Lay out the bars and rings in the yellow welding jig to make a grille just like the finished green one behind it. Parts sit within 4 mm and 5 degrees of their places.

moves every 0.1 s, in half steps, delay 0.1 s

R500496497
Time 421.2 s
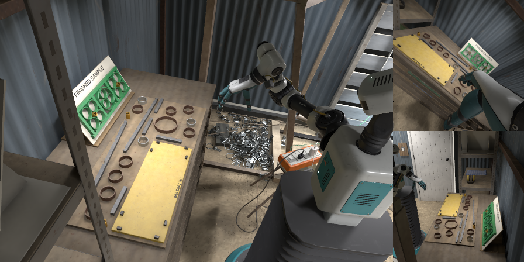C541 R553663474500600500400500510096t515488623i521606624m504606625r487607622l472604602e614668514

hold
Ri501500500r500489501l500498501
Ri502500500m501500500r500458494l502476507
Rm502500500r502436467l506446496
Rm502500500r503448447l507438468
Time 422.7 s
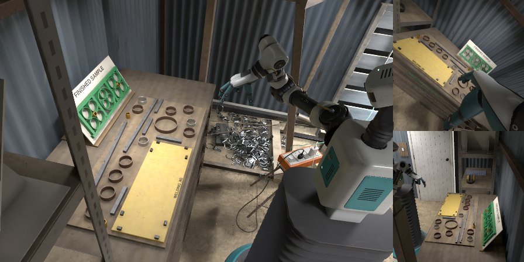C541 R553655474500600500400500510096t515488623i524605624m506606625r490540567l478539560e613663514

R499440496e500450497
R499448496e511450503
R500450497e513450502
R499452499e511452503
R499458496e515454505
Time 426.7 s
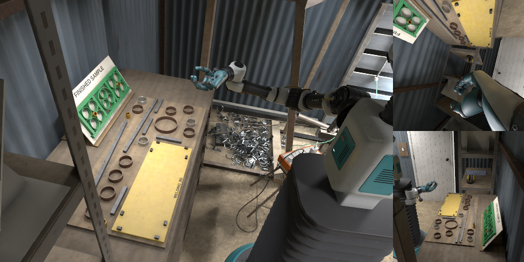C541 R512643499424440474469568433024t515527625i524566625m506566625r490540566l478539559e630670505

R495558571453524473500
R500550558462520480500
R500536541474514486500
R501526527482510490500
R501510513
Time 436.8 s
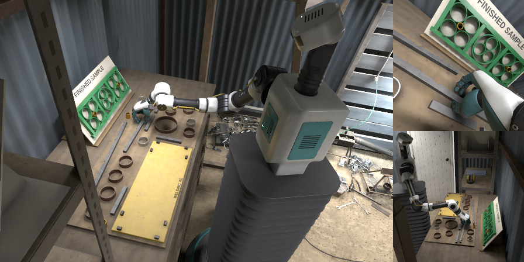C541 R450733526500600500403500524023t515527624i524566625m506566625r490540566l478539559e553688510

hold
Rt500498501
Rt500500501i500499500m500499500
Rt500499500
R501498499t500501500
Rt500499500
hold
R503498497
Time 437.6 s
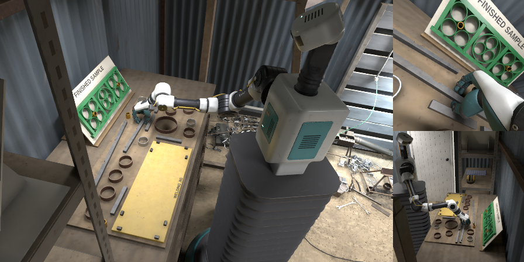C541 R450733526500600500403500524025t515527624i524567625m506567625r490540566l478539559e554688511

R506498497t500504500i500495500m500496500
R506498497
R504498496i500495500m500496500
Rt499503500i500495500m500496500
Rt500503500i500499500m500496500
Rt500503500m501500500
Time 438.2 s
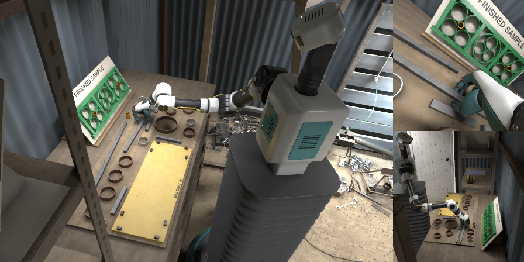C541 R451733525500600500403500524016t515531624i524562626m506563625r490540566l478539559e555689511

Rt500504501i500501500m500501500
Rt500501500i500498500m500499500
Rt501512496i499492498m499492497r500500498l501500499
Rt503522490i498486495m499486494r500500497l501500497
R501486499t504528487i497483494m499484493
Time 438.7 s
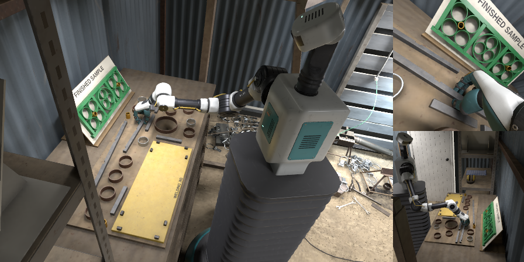C541 R451733525500600500403500524013t515534624i524562626m506562626r490540566l478539559e555689511

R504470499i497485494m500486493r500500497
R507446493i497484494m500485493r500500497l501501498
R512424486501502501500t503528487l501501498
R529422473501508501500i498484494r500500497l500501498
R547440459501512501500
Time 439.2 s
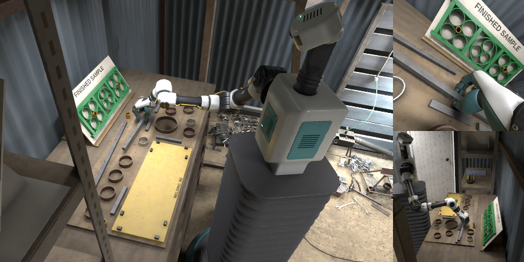C541 R452726524500600500403500524010t515535624i523561625m507560625r490540561l479540555e556686514

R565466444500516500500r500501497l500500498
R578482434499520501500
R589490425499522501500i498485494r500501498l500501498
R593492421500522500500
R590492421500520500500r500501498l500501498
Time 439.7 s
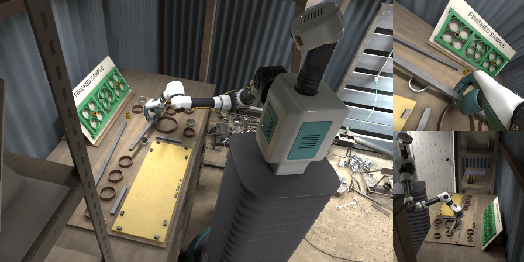C541 R468719511499600500407499538010t515535624i524560625m507561625r490541558l479540553e569688516

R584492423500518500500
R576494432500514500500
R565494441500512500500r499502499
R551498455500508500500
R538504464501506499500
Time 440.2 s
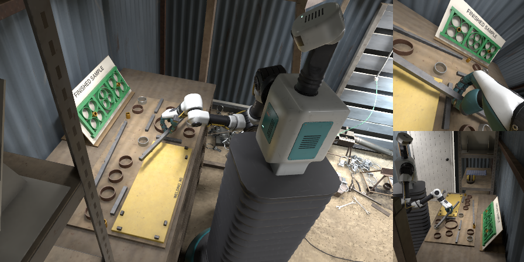C541 R488719495498600500414498551010t515535624i524560625m507561625r490542556l478541551e584701495

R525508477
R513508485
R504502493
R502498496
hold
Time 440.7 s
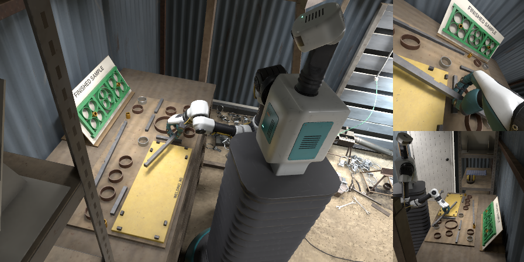C541 R493722490498600501415498553010t515535624i524560625m507561625r490543556l478541551e589704483

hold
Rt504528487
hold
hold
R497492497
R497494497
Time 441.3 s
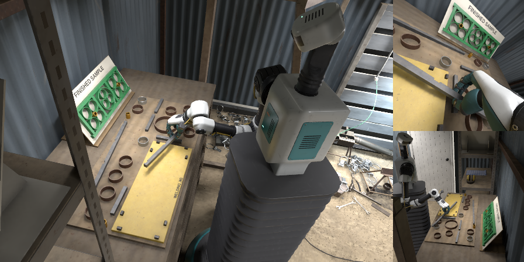C541 R494722490499600501415498553010t515535624i524560625m507561625r490543556l478541551e589704483

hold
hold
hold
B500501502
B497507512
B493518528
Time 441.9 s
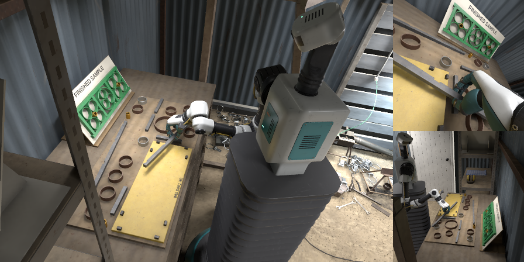C541 R493723489499600501415498553010t515535624i524560625m507561625r490543556l478541551e589704483

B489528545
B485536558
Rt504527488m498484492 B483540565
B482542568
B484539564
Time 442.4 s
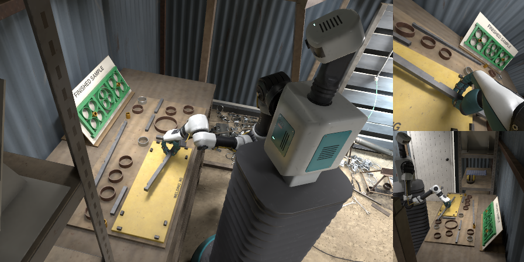C541 R491722458498600501407498537010t515535624i524560625m507561625r490543556l478541551e587705467

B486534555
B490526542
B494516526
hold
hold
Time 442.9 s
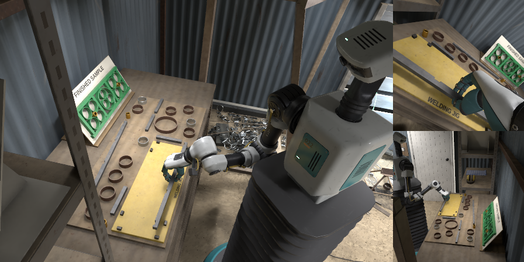C541 R496722426498600501402498520010t516535624i524560625m506560625r490543556l478541551e587704454

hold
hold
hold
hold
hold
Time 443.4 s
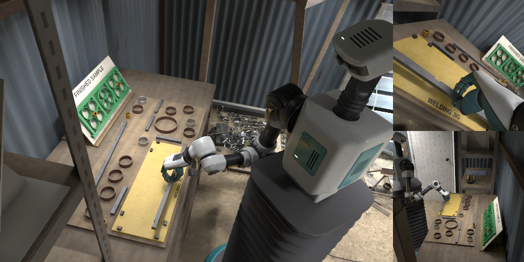C541 R495723426498600500402498520010t516535624i524560625m506560625r490543556l478541551e587704453

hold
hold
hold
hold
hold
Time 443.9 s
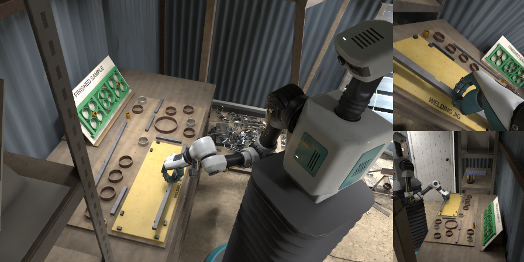C541 R495723426498600500402498520010t516535624i524560625m506560625r490543556l478541551e587704453

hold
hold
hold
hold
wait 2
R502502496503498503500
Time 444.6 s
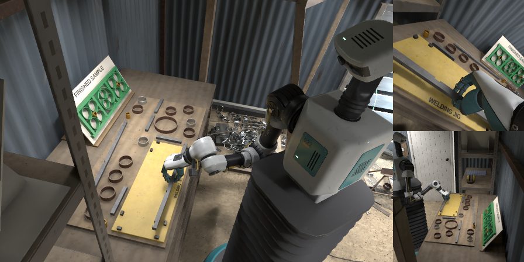C541 R495723426498600500402498520010t516535624i524560625m506560625r490543556l478541551e587704453

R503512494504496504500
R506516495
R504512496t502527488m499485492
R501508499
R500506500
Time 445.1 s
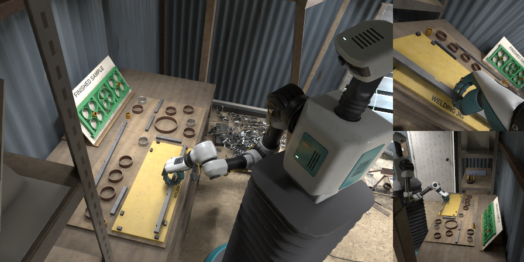C541 R496727425496600502402496518010t515535624i524560625m506560625r490543556l478541551e591705451

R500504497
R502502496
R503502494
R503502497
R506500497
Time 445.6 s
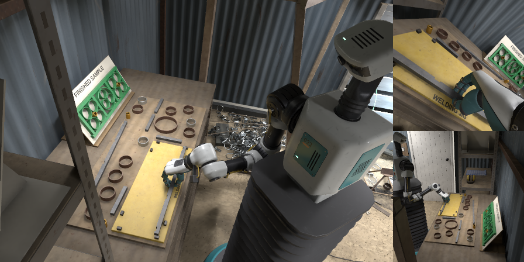C541 R496729425497600502402496518010t515535624i524560625m506560625r490543556l478541551e592705451

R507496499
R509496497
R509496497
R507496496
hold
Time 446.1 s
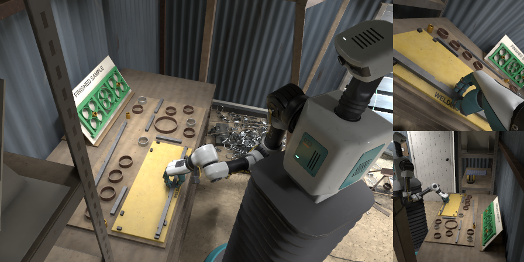C541 R497730425496600502402496518010t515535624i524560625m506560625r490543556l478541551e594704450

hold
R500496497
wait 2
R499500499t501514495i498492497m500492496
R499498499t500499500i500499500m500499500
R499496499t500498500i500502500m500502500
Rt500497500i500504500m500504500
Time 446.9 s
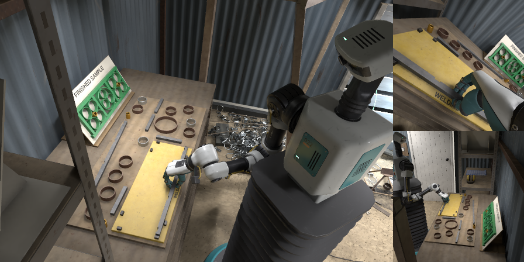C541 R497730425496600502402496518011t515534624i524560625m506560625r490543556l478541551e594704450

Rt500497500i500505500m500505500
Rm500503500
Ri500502500
R500496497t500498500r500498504l500499504
R500486497l500499503
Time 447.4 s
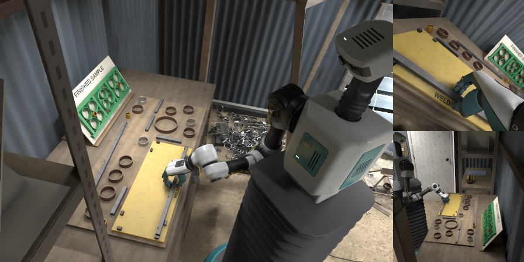C541 R497730425496600502402496518020t515530624i524566626m506565625r490543556l478541551e593704451

R499472499r500498507l501498506
R491460503m500501500l500500503
R483458508t500499500r500500502l500500503
R463468519500498500500r500500502l500500502
R445482529r500500502
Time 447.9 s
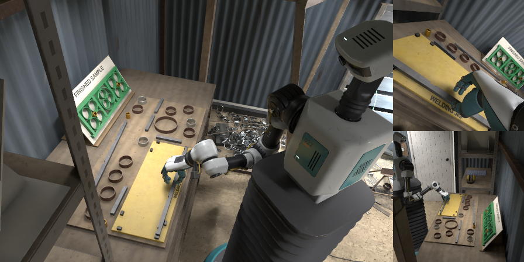C541 R495724426496600502402496518022t515528624i524566625m506565625r490541563l478540557e589704453

R425492543500498497500
R414496548499498499500r500500502l501500501
R408498551499496499500
R408498551499496499500r500499501l501500501
R408496551
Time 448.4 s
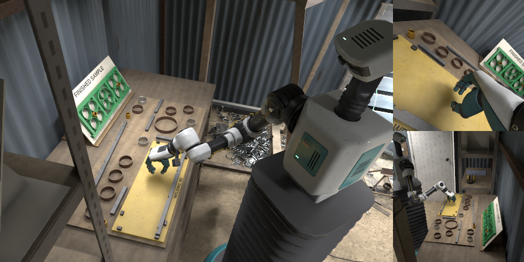C541 R477722437498600501401498516023t515528624i524566625m506566625r490541565l479540559e569693475

R408494554500498500500
R408496554500496500500
R406496555500496500500
R408498554
R409496552500498500500
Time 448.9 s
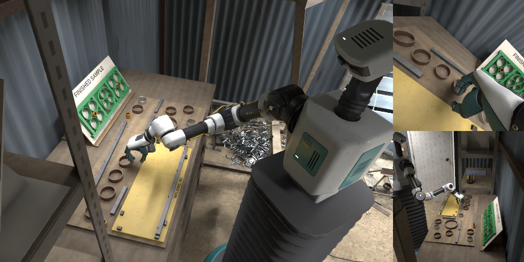C541 R454722451499600500401499513023t515528624i524566625m506566625r490540566l479540559e552682481

R409498552
R411498551500498500500
R421500544
R431502538501498501500
R447512528
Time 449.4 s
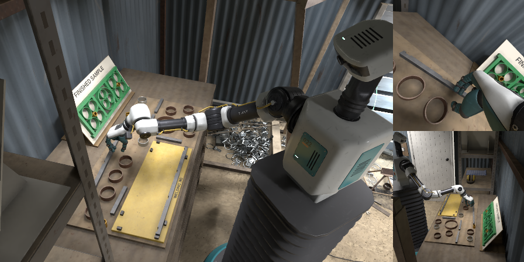C541 R432722464501600499401501512023t515528624i524566625m506566625r490540566l479540559e536679471

R463518519
R481518509
R491510503
hold
R503498497
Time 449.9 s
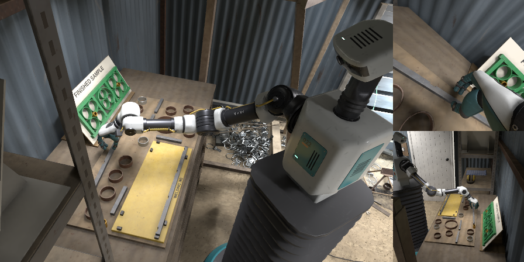C541 R422726469500600500401500512023t515528624i524566625m506566625r490540566l479540559e527677462

hold
hold
hold
R504500499
R504506499
R507518499
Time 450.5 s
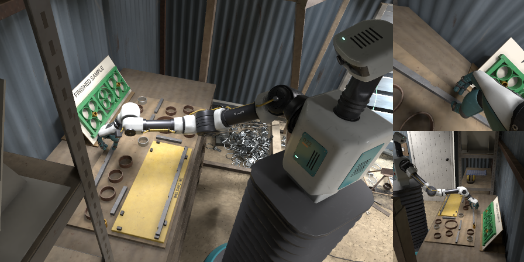C541 R422726469500600500401500512023t515528624i524566625m506566625r490540566l479540559e528677462

R507528499
R507528499
R504518499
R504508499t500504500i500495500m500495500
R504502499
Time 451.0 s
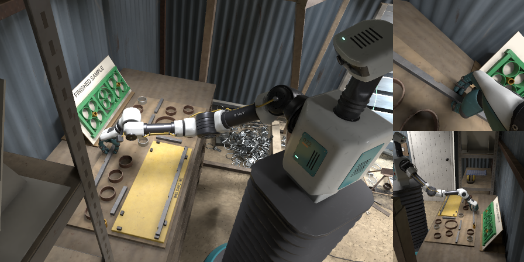C541 R423732469500600500401500512023t515528624i524566625m506566625r490540566l479540559e528678460

Rt500504500i500495500m500495500
Rt500504500i500496500m501500500
Ri500499500
Rt500504500
Rt501505499i499495499m500496499
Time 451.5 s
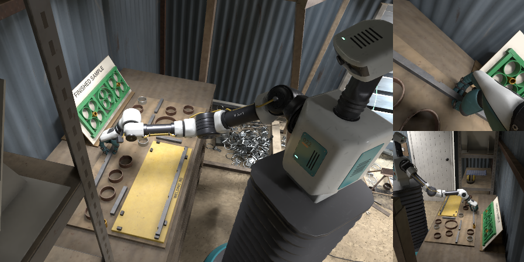C541 R423733469500600500401500512014t515533624i524562626m507563626r490540566l479540559e528678460

Rt502516494i498489496m499490496r500501498l500500498
Rt503526489i497483494m499485494r500500497
R503494497t503528487i497483493m499485493l501500497
R506482495500498500500t503528487i497483493r500500497
R507466490500492500500r500500497l501501498
R512440483501482501500l500500498
R516420474500472503500r500500497l500500498
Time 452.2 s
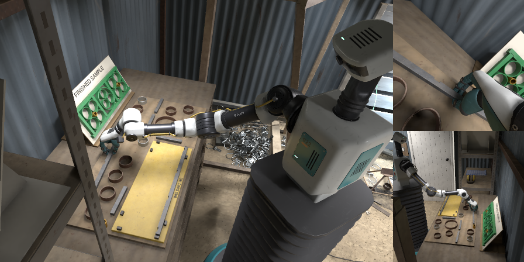C541 R424732469501600500400501510010t515535624i524560626m507560625r490540562l479540556e529679461

R528416460499464501500
R537432449500462500500m498485493r500501497l500501498
R543454438500460500500
R547476428500460500500
R549484424500460500500i497483494r500501498l500501498
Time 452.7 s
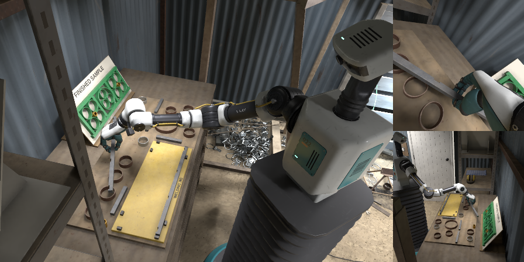C541 R430718459500600500402500482010t515535624i524560626m506560625r490541558l478541553e534677472

R550488422500460500500
R550488422497460500500
R553490422497460500500t504528487r500502499
R553490422499460501500
R552490421500458500500
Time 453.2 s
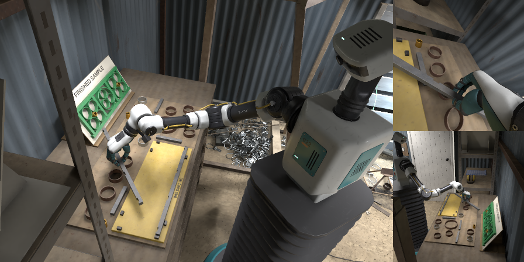C541 R442717440500600500413500450010t514535624i525559626m506560625r490542556l478542551e539679475

R550490422500460500500
R549490421499460499500
R548490425500460500500
R547490428500460500500
R544490436499460501500
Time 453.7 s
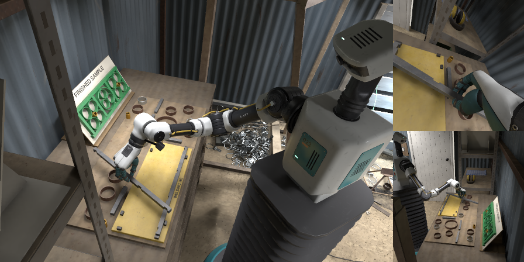C541 R454717421500600500435500424010t515535624i525559626m506560625r490543556l478542551e541685469

R540490443497462500500
R533492453499466499500
R527496461500472500500
R521504469500480500500
R516510476500486500500
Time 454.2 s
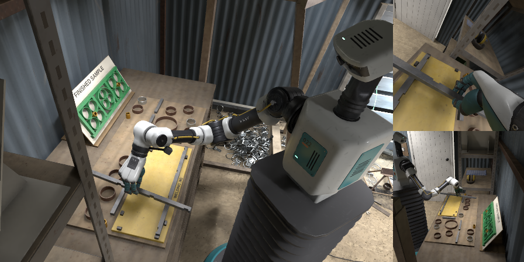C541 R462718408500600500461500408010t515535624i525559626m506560625r490543556l478542551e541689461

R512510486
R507504493
R504498499
hold
hold
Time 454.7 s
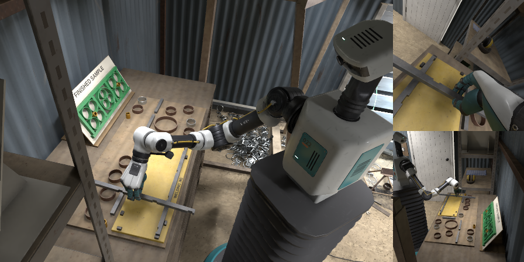C541 R464721405500600500467500405010t515535624i525559626m506560625r490543556l478542551e542691457

R503490497
hold
Rt505529487i496483493 B500498504
B500490514
B500480529
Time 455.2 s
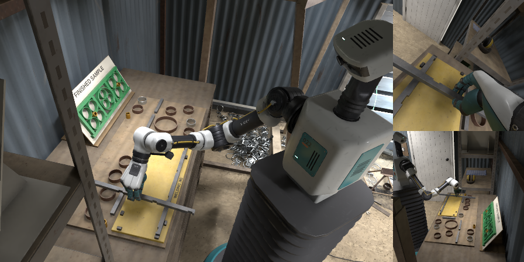C541 R464721404500600500468500405010t515535624i525559626m506560625r490543556l478542551e541691457

B500471543
B500463553
B501458560
B501457562
B501460559
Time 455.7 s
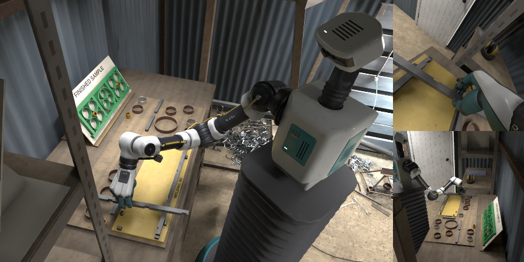C541 R456721395500600499483499401010t515534624i525559626m506560625r490543556l478542551e523691460

B501465553
B500472542
B500481528
B500491513
hold
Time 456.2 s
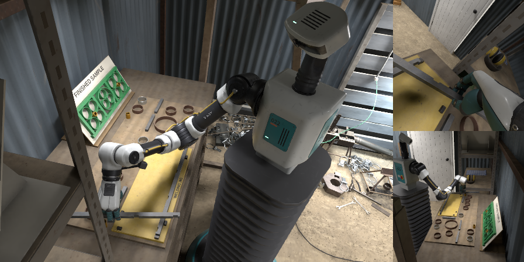C541 R448721383500600500501500400010t515534624i525559626m506560625r490543556l478542551e505691458

hold
hold
hold
hold
hold
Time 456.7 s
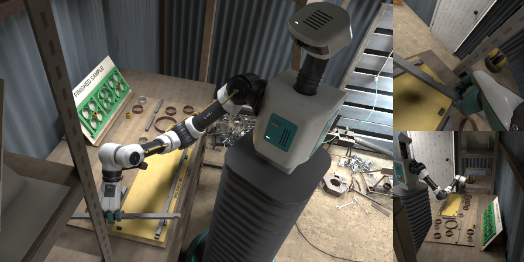C541 R449721382500600500501500400010t515534624i525559626m506560625r490543556l478542551e504691458

hold
hold
Rt505529487i495482492
hold
hold
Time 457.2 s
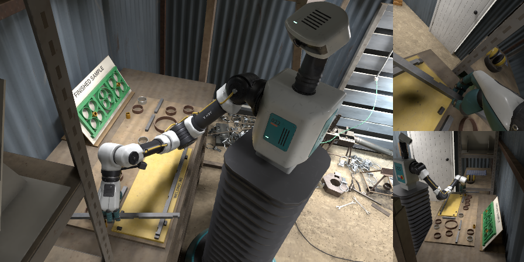C541 R449721383500600500501500400010t515534624i525559626m506560625r490543556l478542551e504691458

R504492504500494500500
R505490509500488500500
R507490516500476500500
R511490523500466500500
R513492534500460500500t502529487i498482492m500488493
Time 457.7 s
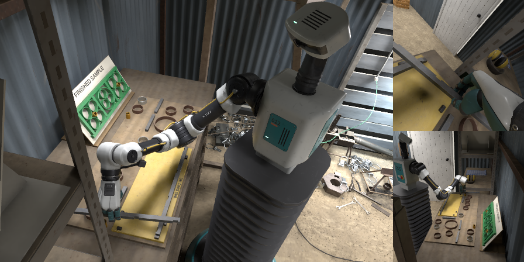C541 R449721384500600500509500400010t517534624i523560626m506558625r490543556l478542551e502690459

R516492543500458500500
R520492553500458500500
R524490560500458500500
R525490567500458500500t501529487m499488494
R525492570500458500500
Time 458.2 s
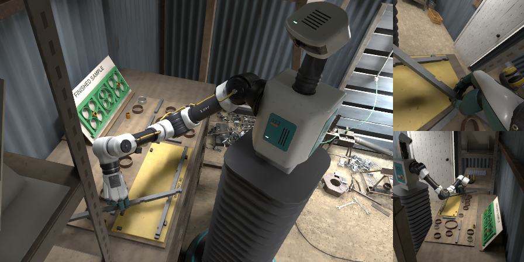C541 R452721395500600500543500410010t516534624i524559626m507559625r490543556l478542551e498684468

R523492571500458500500
R525492570500458500500
R525492570501458499500
R525492567501458499500
R521492563500458500500
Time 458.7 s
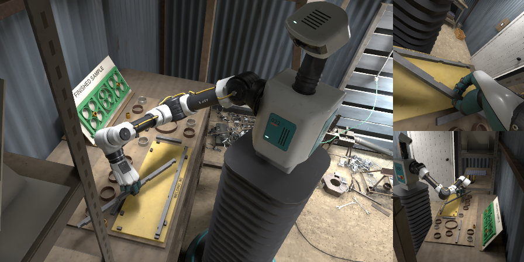C541 R458721413500600499572500431010t515534624i524559625m507560625r490543556l478542551e495674482

R520492556500458500500
R518492551501458499500
R516492543501458499500
R514492536501462499500
R512494530500466500500
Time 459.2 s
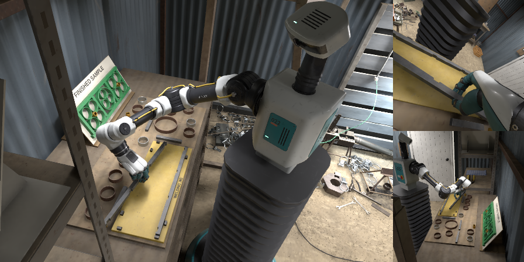C541 R462721426500600499592499461010t515534624i524559625m507560625r490543556l478542551e494668488

R511502523500474500500
R508510517500484500500
R507512510501492499500
R503506506
R503498500
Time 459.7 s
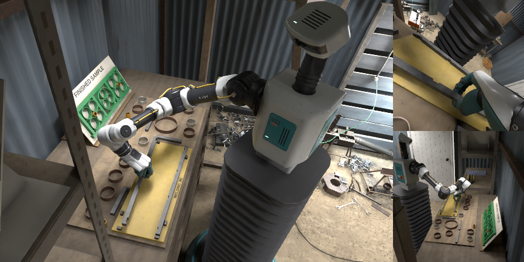C541 R464724432501600499598499480010t515534624i524559625m508560625r490543556l478542551e495670488

hold
hold
Rt504529487i496484493m498486492
hold
hold
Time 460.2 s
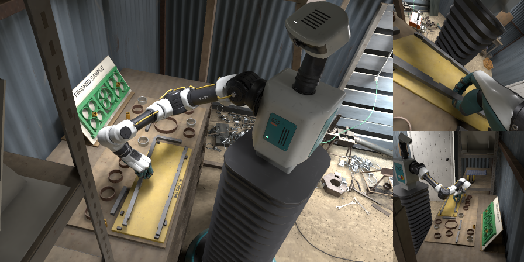C541 R464725432501600499598499480010t515534624i524559625m507560625r490543556l478542551e496671487

hold
R501492501
hold
hold
hold
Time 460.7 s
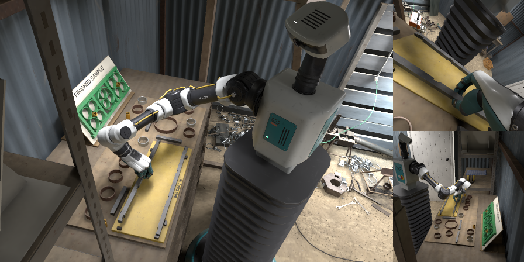C541 R464725432501600499598499480010t515534624i522559625m507559625r490543556l478542551e496671487

hold
hold
hold
R506492497503500500500i499484494
R507492496506500500500
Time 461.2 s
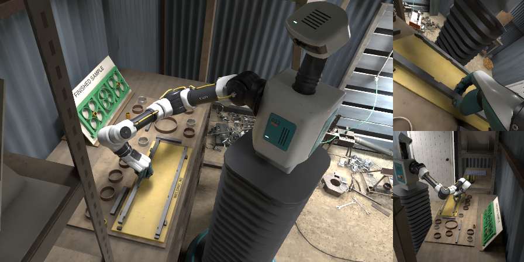C541 R464725432501600500598499480010t515534624i522559625m507559625r490543556l478542551e496671487

R506498497
R504504499503500500500
R503506500
R503504500
R501502499
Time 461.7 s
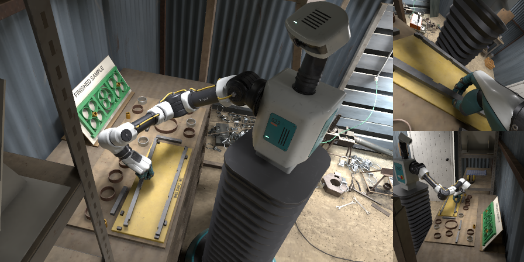C541 R465727432502600502598499480010t515534624i525559625m507560625r490543556l478542551e497673485

R500502497
R500502497
R500502500
R499502501
R496504501
